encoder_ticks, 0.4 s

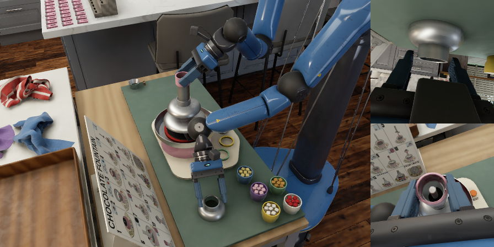R joints -38 15 114 -35 -91 -144, 564 0 307, 75 -14 -64, -18 -98 0, 46. L joints -8 25 53 -51 -81 -82, 596 319 63, 13 76 -64, -98 17 0, 63. Torso joints 687. Base. Camera 845 814 835, -25 -72 -64, -93 36 -3
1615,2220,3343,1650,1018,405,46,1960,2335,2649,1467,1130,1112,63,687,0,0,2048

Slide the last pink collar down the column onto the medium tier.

1615,2172,3280,1646,1109,469,37,1961,2340,2625,1466,1144,1126,63,687,0,0,2048
